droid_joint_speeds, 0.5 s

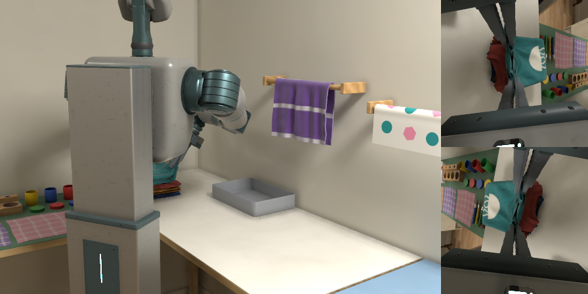R joints 70 -11 -74 43 94 -87 -11, 604 205 125, -39 35 -85, 77 -39 -51, 6. L joints 80 24 -96 48 97 -107 -90, 654 303 125, -51 10 -85, -77 39 51, 6. Torso joints 748. Base. Camera -1204 -794 631, 90 39 -20, 40 -92 1

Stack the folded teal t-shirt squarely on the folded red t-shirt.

[-0.01, 0.00, 0.01, -0.03, 0.01, 0.00, -0.03, 0.97, 0.00, -0.01, 0.00, -0.01, -0.01, 0.00, -0.01, 0.97, 0.000, 0.000, 0.000, 0.000]
